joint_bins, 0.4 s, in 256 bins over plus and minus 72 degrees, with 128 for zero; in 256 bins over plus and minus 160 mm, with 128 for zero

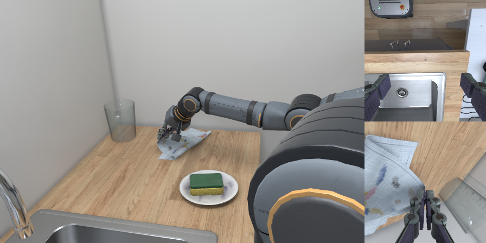R joints 56 20 38 3 -52 64, 775 -481 63, 63 -30 -72, 78 32 54, 1. L joints -2 133 119 129 -69 22, 402 337 236, 0 0 -100, 0 100 0, 106. Torso joints 749. Camera 440 455 546, 24 -88 -40, -97 -24 -6

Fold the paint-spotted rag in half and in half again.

119 126 144 125 112 114 0 128 128 128 128 128 128 255 128
